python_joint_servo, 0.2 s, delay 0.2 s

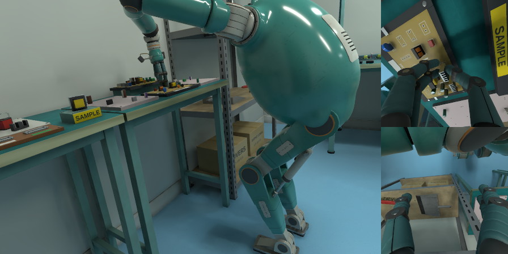R joints 53 110 40 136 -31 113 167, 220 -283 1036, 1 -1 -100, 0 100 -1, 126, tips 0 -75 146, 12 74 147, -12 74 147. L joints 138 80 -105 112 -70 77 30, 476 230 844, -7 -2 -100, 90 -42 -5, 9, tips 0 10 146, 12 -18 146, -12 -14 148. Torso joints 332. Base. Camera -321 1001 949, 62 -73 -29, -78 -61 -12
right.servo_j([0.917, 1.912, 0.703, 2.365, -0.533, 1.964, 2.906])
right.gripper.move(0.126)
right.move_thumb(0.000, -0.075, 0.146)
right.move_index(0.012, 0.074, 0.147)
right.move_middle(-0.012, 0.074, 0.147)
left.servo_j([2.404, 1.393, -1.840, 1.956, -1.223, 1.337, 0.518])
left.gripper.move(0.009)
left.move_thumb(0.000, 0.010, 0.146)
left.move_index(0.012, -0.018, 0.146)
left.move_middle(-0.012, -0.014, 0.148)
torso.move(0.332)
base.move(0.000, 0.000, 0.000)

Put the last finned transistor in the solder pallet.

right.servo_j([0.917, 1.913, 0.702, 2.365, -0.533, 1.964, 2.905])
left.servo_j([2.392, 1.390, -1.843, 1.957, -1.232, 1.325, 0.520])
left.gripper.move(0.000)
left.move_thumb(0.000, 0.003, 0.142)
left.move_middle(-0.012, -0.002, 0.144)
